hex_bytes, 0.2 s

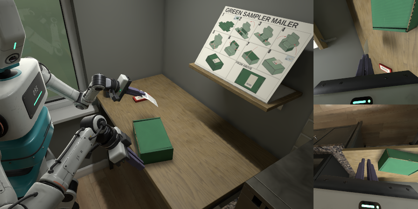R -50 627 523, 51 85 15, -28 0 96, 9. L -66 583 962, 72 51 47, -52 85 -12, 0. Base. Camera 775, 1 56 83, 100 -2 0

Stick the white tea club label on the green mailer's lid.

6D59308A768382259EF529E08257938007F87FBFFF800800800
